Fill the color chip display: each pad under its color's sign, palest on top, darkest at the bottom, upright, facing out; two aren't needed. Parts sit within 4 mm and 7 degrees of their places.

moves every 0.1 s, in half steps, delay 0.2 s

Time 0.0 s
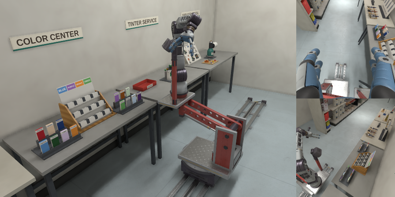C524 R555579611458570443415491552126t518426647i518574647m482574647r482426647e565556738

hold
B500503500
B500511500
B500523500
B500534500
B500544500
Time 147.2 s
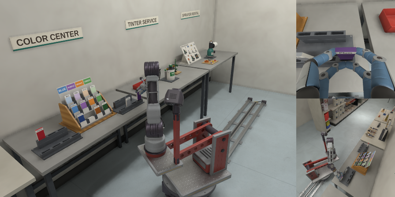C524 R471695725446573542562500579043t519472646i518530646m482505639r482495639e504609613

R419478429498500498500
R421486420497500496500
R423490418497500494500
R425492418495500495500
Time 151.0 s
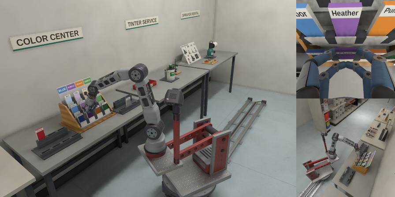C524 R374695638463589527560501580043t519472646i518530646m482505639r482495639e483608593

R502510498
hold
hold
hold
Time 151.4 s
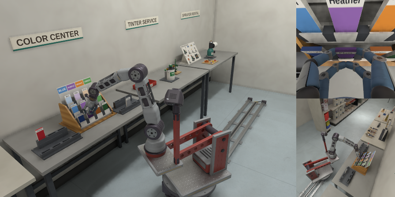C524 R375698637463589527560501580043t519472646i518530646m482505639r482495639e482608593

Rt500519494i500472491m500488494r500511494
Rt500499500i500499500m500499500r500501500
R500502500502500502500i500500501m500501500r500499500
Ri500501500
Rt500500499
R500498500t500499500m500500499r500499500
R504484499t500495500i500503500m500505501r500495501
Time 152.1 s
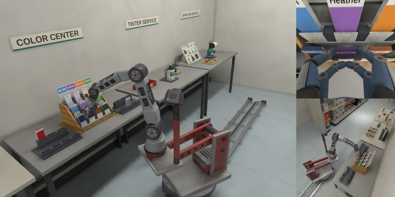C524 R375699637462588528560500580048t519469646i518533647m482507640r482493640e483608593

R507466495t500491500i500508499m500517504r500483504
R520452486500500502500t500489501i500511500m500526506r500474506
R535448478502500502500t500489501i500511500m500528505r500472505
R548440473505500505500t500492500i500508500m500521502r500479502
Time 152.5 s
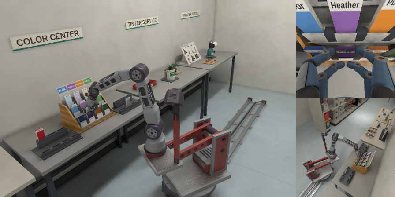C524 R376695637462588528560500580056t519464646i518536647m482513641r482487642e485607593

R556434472506500509500t500496500i500504500m500513501r500487501
R562432471508500511500t500499500i500501500
R560436473508500511500t500502500i500499500r500497500
R555444476508500509500i500498500
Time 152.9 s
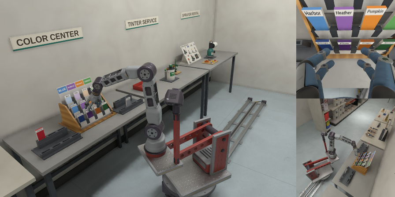C524 R387680631457585531559501580078t519453647i518547647m482542647r482458647e505605586

R545452478505500505500t500502500m500501500
R533462482i500498500
R522474488
R511488494500500500500
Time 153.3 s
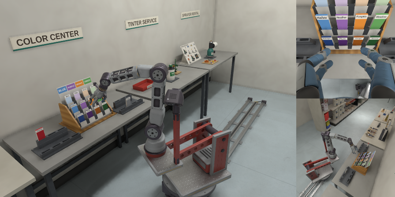C524 R398669626452581535559500580074t519455647i518545647m482544647r482456647e520607583

R504496497
hold
hold
hold
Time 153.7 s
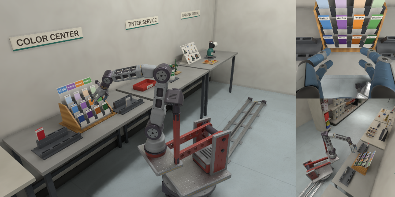C524 R400666624452580535559500580073t519455647i518545647m482544647r482456647e522607583

hold
hold
hold
hold
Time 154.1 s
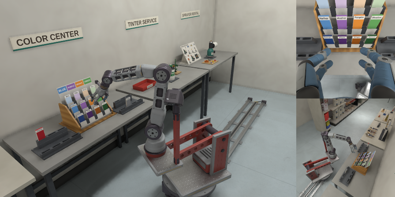C524 R400666624452581535559500580073t519455647i518545647m482544647r482456647e522607583

hold
hold
hold
hold
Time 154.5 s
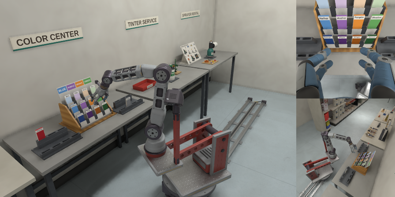C524 R400666624452581535559500580073t519455647i518545647m482544647r482456647e522607583

done
